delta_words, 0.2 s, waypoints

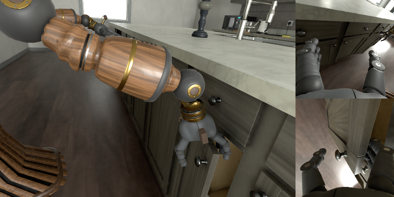R 188 349 399, 36 93 7, 92 -37 11, 100, tips 0 -60 145, 23 58 147, 0 58 147, -23 58 147. L -212 126 1213, 87 36 -33, -26 -24 -94, 126, tips 0 76 145, 23 -74 147, 0 -74 147, -23 -74 147. Camera 999, 3 41 91, 100 -8 0

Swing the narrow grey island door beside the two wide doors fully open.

R left 10 down 1 tipaway 0 open 1t500500500i500500500m500500500r500500500 L right 0
